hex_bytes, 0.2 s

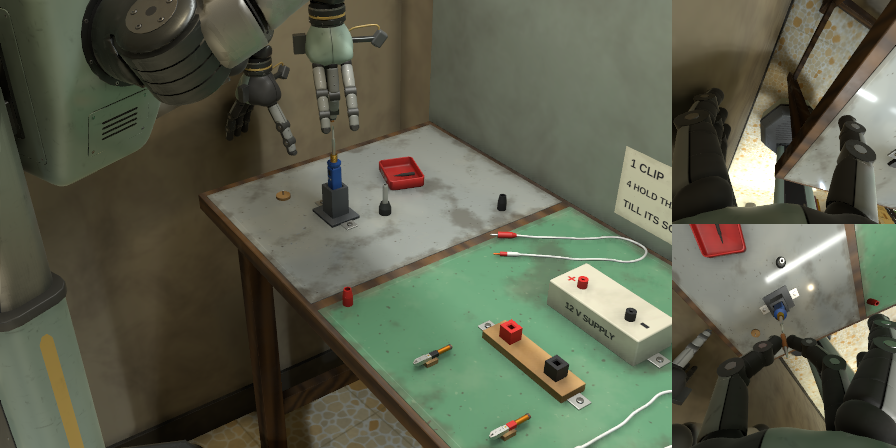R -25 577 1253, 1 100 -7, 16 -7 -99, 3, tips 0 -11 145, 23 93 136, 0 10 146, -23 93 136. L -173 748 1490, 0 100 0, 80 0 -60, 126, tips 0 76 145, 23 -74 147, 0 -74 147, -23 -74 147. Camera 1571, -2 54 84, 100 3 0

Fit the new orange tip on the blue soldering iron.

8037F880A800800800FFF800800800800800800800800800800800800800800800800800800000800800800800800800800800800800800800
